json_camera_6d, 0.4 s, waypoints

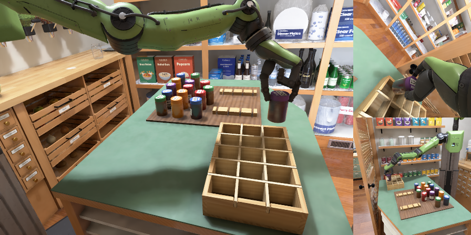R 261 -54 554, -2 99 15, 96 6 -28, 24, tips 15 20 124, 15 72 125, 6 44 63, -10 42 56. Base. Camera 1293, -8 -88 -46
{"arm": {"position": [0.261, -0.054, 0.554], "rotation": [0.288, -0.135, 0.948, 0.957, 0.064, -0.282], "gripper": 0.024, "thumb": [0.015, 0.020, 0.124], "index": [0.015, 0.072, 0.125], "middle": [0.006, 0.044, 0.063], "ring": [-0.010, 0.042, 0.056]}, "base": [0.000, 0.000, 0.000]}

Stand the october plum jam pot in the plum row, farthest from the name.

{"arm": {"position": [0.262, -0.028, 0.570], "rotation": [0.264, -0.137, 0.955, 0.965, 0.044, -0.260], "gripper": 0.009, "thumb": [0.016, 0.037, 0.121], "index": [0.017, 0.055, 0.121], "middle": [0.006, 0.045, 0.063], "ring": [-0.010, 0.042, 0.057]}, "base": [0.000, 0.000, 0.000]}
